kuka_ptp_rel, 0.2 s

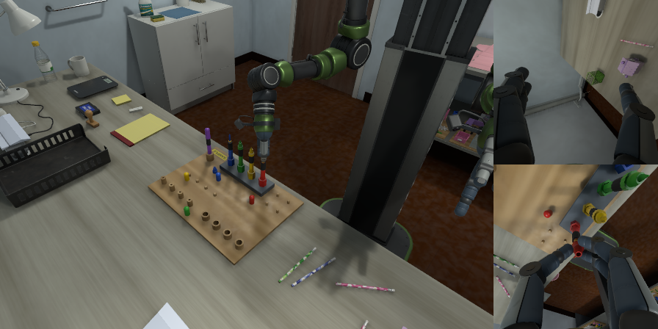R joints 20 -13 108 32 -75 122, 407 -281 162, -4 -1 -100, -81 -59 4, 7, tips 0 -12 146, 12 12 147, -12 13 147. L joints 0 -3 132 0 -110 0, 546 222 406, 86 0 -51, -51 0 -86, 126, tips 0 75 145, 12 -74 147, -12 -74 147. Torso joints 777. Base. Camera 1047 142 775, -60 -46 -65, -60 80 -1

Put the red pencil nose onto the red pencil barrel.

R: PTP_REL {A1 0.07, A2 0.03, A3 -0.78, A4 0.14, A5 0.60, A6 -0.48}
R: GRIP(0.0)
